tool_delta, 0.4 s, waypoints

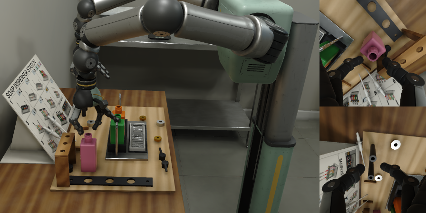R -295 598 1502, 0 100 0, 97 0 23, 28, tips 0 -24 145, 23 102 129, 0 22 147, -23 100 131. L -201 594 1052, 0 100 0, -74 0 -68, 34, tips 0 27 145, 23 -100 131, 0 -25 146, -23 -100 131. Base. Camera 764, 3 43 90, 100 -6 0

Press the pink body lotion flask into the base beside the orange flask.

R500500500500500500501t500500500i500500500m500500500r500503497 L500500530500500500492t500495500i500497497m500505500r500497497 B500500500
